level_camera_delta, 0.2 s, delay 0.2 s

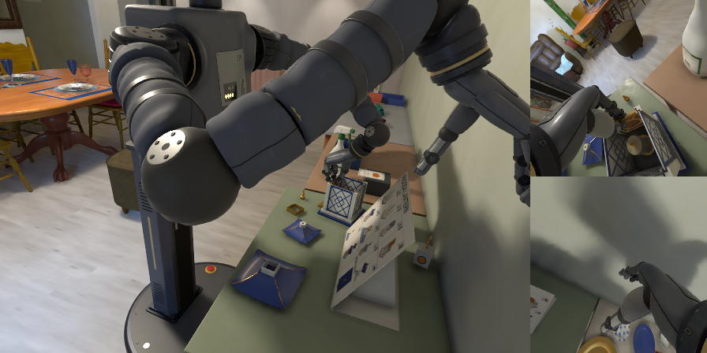R 275 171 354, 0 100 0, 92 0 -40, 96, tips 15 -12 123, 21 106 124, 4 106 125, -13 107 122, -28 104 102. L 266 494 938, 0 100 0, 85 0 -53, 0, tips 14 -36 125, 23 -49 125, 6 -51 125, -11 -43 56, -22 -41 51. Base. Camera 607, 3 47 88, 100 -6 0

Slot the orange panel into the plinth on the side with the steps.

R500500500 L499481499500500500506t500505500i500495501m500495500r500500500l500500500 B500500500
